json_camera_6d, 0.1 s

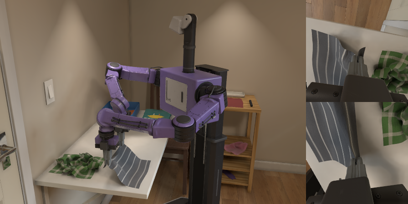R -164 210 1442, 0 95 30, -98 -6 19, 2. L -203 268 1262, -1 95 30, -98 -7 19, 2. Base. Camera 1526, 0 -95 -31
{"right": {"position": [-0.164, 0.210, 1.442], "rotation": [-0.197, 0.298, -0.934, -0.980, -0.063, 0.187], "gripper": 0.002}, "left": {"position": [-0.203, 0.268, 1.262], "rotation": [-0.198, 0.297, -0.934, -0.980, -0.066, 0.187], "gripper": 0.002}, "base": [0.000, 0.000, 0.000]}

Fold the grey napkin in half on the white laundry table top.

{"right": {"position": [-0.162, 0.176, 1.442], "rotation": [-0.198, 0.301, -0.933, -0.980, -0.060, 0.189], "gripper": 0.003}, "left": {"position": [-0.201, 0.233, 1.262], "rotation": [-0.199, 0.299, -0.933, -0.980, -0.063, 0.188], "gripper": 0.003}, "base": [0.000, 0.000, 0.000]}
